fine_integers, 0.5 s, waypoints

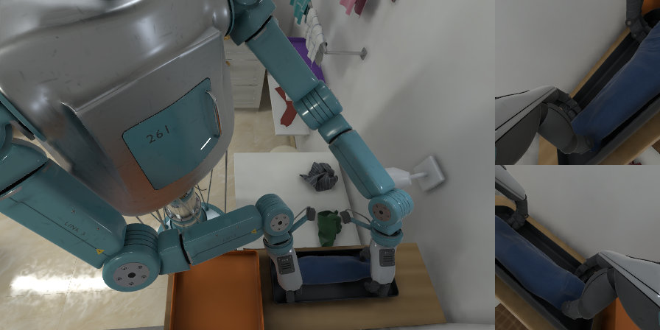R 464 3 383, 12 15 -98, 77 -64 0, 49, tips 15 15 124, 21 79 125, 4 80 125. L 609 149 383, 9 9 -99, -71 70 0, 49, tips 15 -15 125, 21 -79 125, 4 -79 126. Base. Camera 403 -169 1079, -29 42 -86, 75 66 8
46403,341,38265,-27606,-12924,-2654,4925,1453,1496,12440,2118,7887,12521,410,7955,12534,60898,14927,38280,-11666,27892,746,4907,1485,-1488,12451,2116,-7909,12509,373,-7883,12562,0,0,0

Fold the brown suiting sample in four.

46367,292,45247,-27968,-13171,-3022,5365,1464,1265,12438,2115,8101,12519,413,8159,12527,60835,14946,45224,-11666,27727,-9,5438,1490,-1199,12447,2112,-8158,12506,377,-8124,12555,1,-1,-2
